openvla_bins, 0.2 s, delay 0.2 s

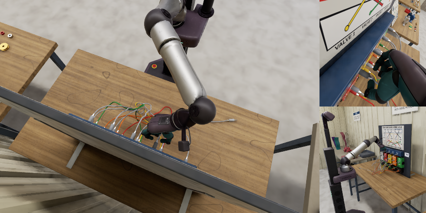R -11 125 686, -7 62 78, -97 -23 10, 13, tips 17 27 106, 17 67 108, 6 43 74, -10 39 63, -22 39 57. Base. Camera 998, 0 -37 -93

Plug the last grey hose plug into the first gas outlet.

156 114 146 125 114 93 36 128 128 128 128 128 128 128 128 128 128 129 129 128 128 128 128 128 128
